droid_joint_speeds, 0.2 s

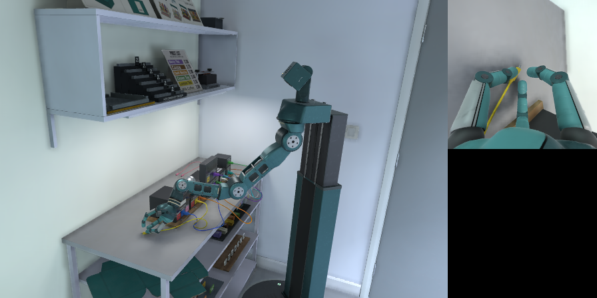R joints 10 39 63 32 -75 50, 739 -64 873, 73 -20 -66, 9 -92 38, 20, tips 0 -18 152, 16 9 152, -16 9 153. Torso joints 641. Base. Camera 886 1276 1671, -34 -89 -30, -94 34 4

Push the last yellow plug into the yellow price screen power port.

[0.01, 0.00, -0.18, 0.04, 0.13, -0.12, 0.86, 0.000, 0.000, 0.000, 0.000, 0.000, 0.000, 0.000, 0.000, 0.000, 0.000, 0.000, 0.000, 0.00]
